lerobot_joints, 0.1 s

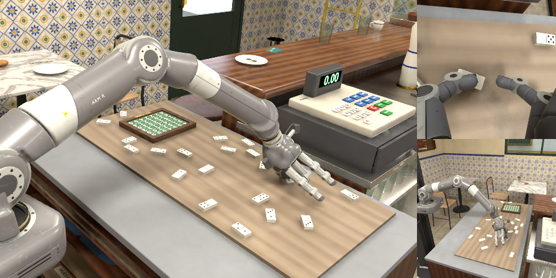R joints 2 65 -27 63 18 28 71, 866 -277 34, 46 -31 -83, -32 -93 17, 30, tips 0 -27 157, 30 124 157, 0 26 160, -30 124 157. Torso joints 827. Base. Camera -306 -677 738, 76 47 -44, 55 -83 7
{"j1.pos": 1.8, "j2.pos": 65.3, "j3.pos": -27.4, "j4.pos": 63.0, "j5.pos": 18.5, "j6.pos": 28.2, "j7.pos": 71.3, "grip.pos": 20, "thumb_x.pos": 0.0, "thumb_y.pos": -26.9, "thumb_z.pos": 157.2, "index_x.pos": 30.3, "index_y.pos": 124.4, "index_z.pos": 156.9, "middle_x.pos": 0.0, "middle_y.pos": 26.2, "middle_z.pos": 160.1, "ring_x.pos": -30.3, "ring_y.pos": 124.4, "ring_z.pos": 157.3, "t1.pos": 826.8, "forward.pos": 0.0, "left.pos": 0.0, "turn_left.pos": 0.0}

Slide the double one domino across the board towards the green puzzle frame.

{"j1.pos": -2.5, "j2.pos": 61.9, "j3.pos": -29.5, "j4.pos": 69.4, "j5.pos": 16.3, "j6.pos": 33.3, "j7.pos": 72.0, "grip.pos": 21, "thumb_x.pos": 0.0, "thumb_y.pos": -29.7, "thumb_z.pos": 158.1, "index_x.pos": 30.3, "index_y.pos": 124.4, "index_z.pos": 156.9, "middle_x.pos": 0.0, "middle_y.pos": 26.2, "middle_z.pos": 159.4, "ring_x.pos": -30.3, "ring_y.pos": 124.6, "ring_z.pos": 157.3, "t1.pos": 826.7, "forward.pos": -0.1, "left.pos": 0.0, "turn_left.pos": 0.0}
